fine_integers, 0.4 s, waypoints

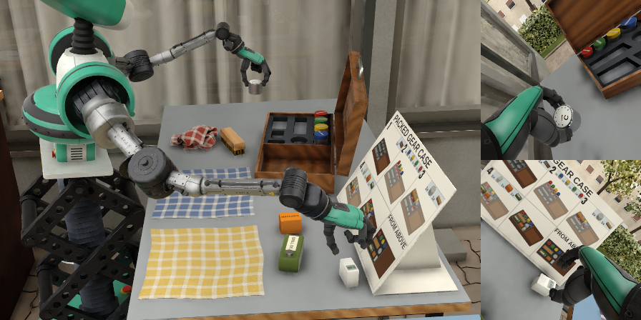R 511 -713 921, 16 -2 -99, 98 -12 16, 47, tips 15 16 125, 24 78 126, 7 78 126, -10 40 66, -22 39 59. L 655 263 958, 4 -1 -100, -95 32 -4, 45, tips 15 -16 124, 24 -76 125, 6 -75 125, -10 -42 56, -22 -42 51. Base. Camera -50 -1663 1702, 28 84 -46, 94 -33 -3
51148,-71266,92062,22588,19957,1591,4688,1499,1574,12470,2351,7761,12567,673,7763,12587,-965,4030,6575,-2158,3911,5938,65451,26345,95780,-18180,25328,-514,4451,1520,-1580,12426,2355,-7609,12542,650,-7454,12541,-1037,-4232,5634,-2194,-4210,5059,0,0,0

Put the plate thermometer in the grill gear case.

51145,-71267,92060,22588,19959,1598,4699,1491,1602,12469,2352,7742,12565,676,7753,12588,-966,4035,6541,-2128,3931,5916,65358,11289,96263,-12962,28446,-742,2981,1631,-3370,12132,2249,-6647,12405,634,-6589,12323,-1057,-4248,5630,-2154,-4214,5037,0,0,-1
